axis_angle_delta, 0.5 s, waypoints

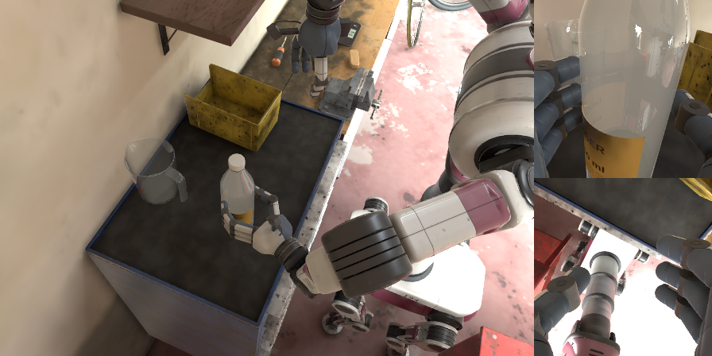R 464 125 369, 0 -1 -100, 56 -83 1, 53, tips 0 -36 145, 23 35 146, 0 35 146, -23 35 146. L 530 330 134, 90 -43 0, -43 -90 0, 67, tips 0 46 145, 23 -39 147, 0 -39 147, -23 -39 146. Camera 326 771 957, 17 -53 -83, -92 -38 5

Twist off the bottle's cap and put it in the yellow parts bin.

right position: 1.1 1.1 -2.0; rotation: 0.02 -0.01 -1.00 19.4; gripper: 5.4; thumb: 0.0 0.0 0.0; index: 0.0 0.0 0.0; middle: 0.0 0.0 0.0; ring: 0.0 0.0 0.0
left position: -3.5 -12.3 0.0; rotation: 0.00 0.00 -1.00 16.6; gripper: 5.3; thumb: 0.0 -1.7 -0.2; index: 0.0 1.0 -0.1; middle: 0.0 0.9 -0.1; ring: 0.0 0.8 -0.1
